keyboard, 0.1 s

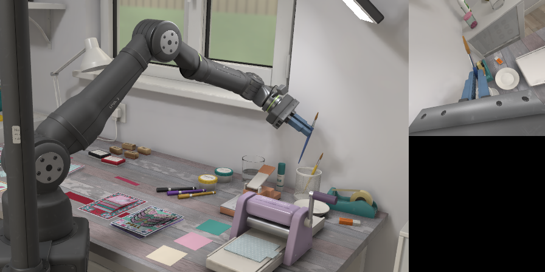R 332 376 1481, 80 52 -31, -54 37 -76, 8. Camera 1386, 1 27 96, 100 -5 0

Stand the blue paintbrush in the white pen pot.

> d8 s4 x8
